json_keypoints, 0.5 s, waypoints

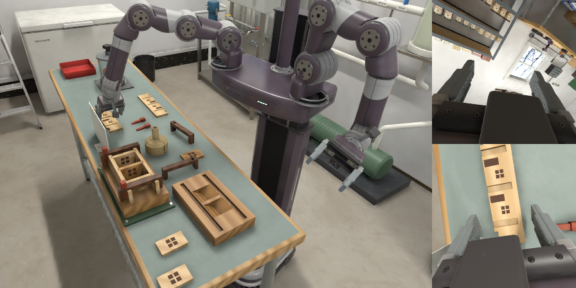R 403 -539 59, -10 -48 -87, -98 19 1, 86. L 317 402 257, 100 2 -7, -5 94 -33, 94. Base. Camera 982 615 782, -60 -55 -58, -69 72 3
{"right": {"points": [415.4, -481.6, 164.1, 455.4, -549.1, 59.0, 351.4, -529.0, 59.9]}, "left": {"points": [197.1, 399.5, 265.2, 314.2, 456.0, 237.8, 319.4, 348.5, 275.5]}, "base": [0.0, 0.0, 0.000]}

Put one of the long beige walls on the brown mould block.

{"right": {"points": [410.7, -503.5, 126.5, 450.3, -571.2, 21.3, 346.2, -551.0, 22.6]}, "left": {"points": [279.2, 381.8, 269.4, 398.2, 403.9, 246.1, 398.6, 351.7, 266.5]}, "base": [-0.3, -0.1, 0.000]}
